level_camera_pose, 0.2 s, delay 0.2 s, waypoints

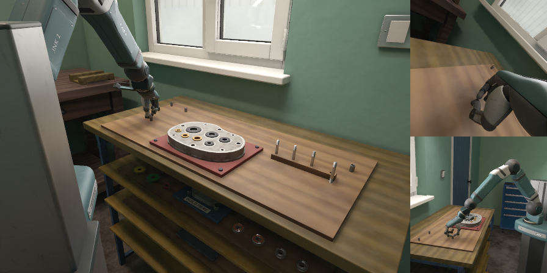R -209 363 982, 0 100 0, 24 0 97, 1, tips 17 34 106, 18 57 108, 7 43 74. Base. Camera 385, 0 41 91, 100 -1 0
R448591495500600500524500597001t500500500i500500500m500500500 B500500500

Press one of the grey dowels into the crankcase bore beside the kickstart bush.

R448591495500600500525500597000t501504499i501497499m500500495 B500500499
